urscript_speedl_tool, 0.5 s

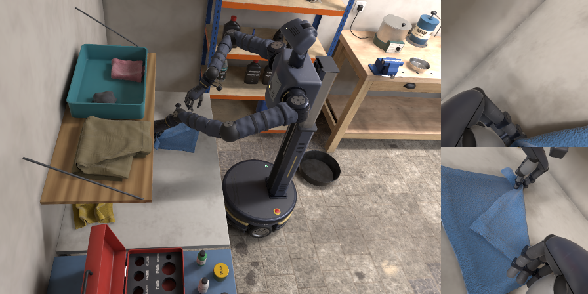R 30 1339 1527, 0 100 0, -80 0 -59, 29, tips 15 25 124, 21 69 126, 4 69 125, -13 70 121, -27 72 109. L -169 1370 1305, -11 99 0, 99 11 -6, 2, tips 15 -34 125, 21 -52 126, 4 -51 126, -13 -47 122, -28 -49 109. Base. Camera 2204, 10 73 68, 99 -13 0

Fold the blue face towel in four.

speedl(in_tool([0.000, 0.000, 0.000, 0.00, 0.00, 0.00]), a=5) # right
rq_move(176) # right
set_thumb([0.000, 0.000, 0.000]) # right
set_index([0.000, 0.000, 0.000]) # right
set_middle([0.000, 0.000, 0.000]) # right
set_ring([0.000, 0.000, 0.000]) # right
set_little([0.000, 0.000, 0.000]) # right
speedl(in_tool([0.000, 0.000, 0.000, 0.00, 0.00, 0.00]), a=5) # left
rq_move(156) # left
set_thumb([-0.004, 0.078, 0.015]) # left
set_index([0.003, -0.076, 0.008]) # left
set_middle([-0.001, -0.060, 0.006]) # left
set_ring([0.002, -0.038, 0.000]) # left
set_little([0.000, -0.045, 0.000]) # left
set_base([0.000, 0.000, 0.000])
